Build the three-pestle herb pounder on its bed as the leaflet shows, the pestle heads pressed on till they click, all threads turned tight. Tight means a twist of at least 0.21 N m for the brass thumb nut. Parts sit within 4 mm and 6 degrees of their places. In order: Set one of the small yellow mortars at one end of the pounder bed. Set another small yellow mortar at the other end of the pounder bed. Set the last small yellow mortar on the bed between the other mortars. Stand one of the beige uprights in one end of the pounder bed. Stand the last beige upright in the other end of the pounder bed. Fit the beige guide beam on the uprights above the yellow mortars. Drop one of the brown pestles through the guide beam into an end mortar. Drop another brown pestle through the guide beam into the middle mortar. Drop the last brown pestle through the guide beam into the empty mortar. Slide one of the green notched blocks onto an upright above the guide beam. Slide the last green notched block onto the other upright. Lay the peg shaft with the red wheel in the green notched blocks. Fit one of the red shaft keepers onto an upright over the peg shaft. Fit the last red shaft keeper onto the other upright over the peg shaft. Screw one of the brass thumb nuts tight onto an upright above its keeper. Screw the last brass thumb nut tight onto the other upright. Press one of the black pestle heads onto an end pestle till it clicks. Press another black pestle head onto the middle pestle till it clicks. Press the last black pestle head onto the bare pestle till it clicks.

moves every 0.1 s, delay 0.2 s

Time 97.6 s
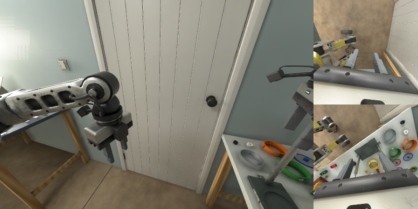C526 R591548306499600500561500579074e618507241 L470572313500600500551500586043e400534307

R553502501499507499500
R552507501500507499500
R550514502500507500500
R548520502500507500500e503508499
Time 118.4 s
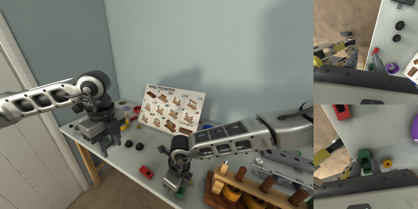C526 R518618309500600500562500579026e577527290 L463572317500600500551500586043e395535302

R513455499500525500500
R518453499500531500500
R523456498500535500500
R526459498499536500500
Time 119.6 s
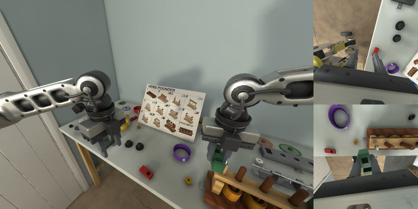C526 R546571307499600500594501466026e601499263 L463572317500600500551500586043e394535302

R507505500500504499500
R501505500
R500503500
R500501500500500500500
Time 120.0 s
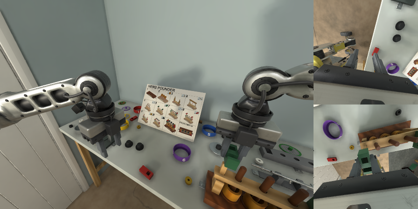C526 R554569307500600500587500451026e605499258 L463572317500600500551500586043e395535302

hold
hold
R500508500
R500516500
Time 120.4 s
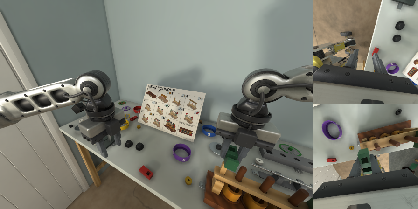C526 R554570307500600500587500451026e605499258 L463572317500600500551500586043e395535302

R500517500
R500513500e499502503
R500511499e499501502
R500511500e499502503
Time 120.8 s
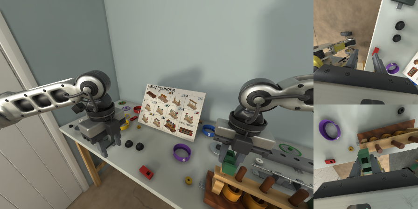C526 R554575307500600500587500451026e605501260 L463572317500600500551500586043e395535302

R500513500
R500515500
R500517500
R499517500
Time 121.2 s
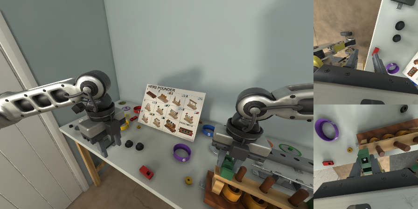C526 R554581307500600500587500451026e605502261 L463572317500600500551500586043e395535302

R500514500
R500511500
R500506500
R500502500
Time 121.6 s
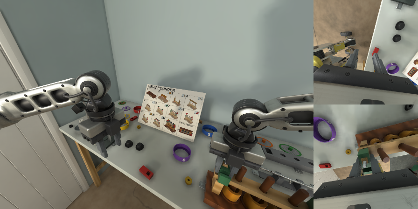C526 R553588307500600500587500451026e605505264 L463572317500600500551500586043e395535302

hold
hold
R500502500500500500510
R500502500500500500508
hold
